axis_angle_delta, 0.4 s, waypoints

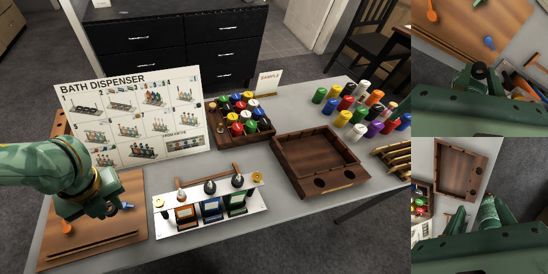R 416 -423 310, 1 0 -100, -71 -71 -1, 59. L 308 228 128, 0 0 -100, 57 -82 0, 31. Base. Head 0 51. Camera 152 0 593, 63 0 -78, 0 -100 0

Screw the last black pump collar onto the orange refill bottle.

right position: 0.0 0.0 0.0; rotation: 0.98 -0.22 -0.02 0.1
left position: 2.7 -14.9 7.4; rotation: 0.00 0.02 -1.00 18.0; gripper: 2.0
base: 0.0 0.0 0.0
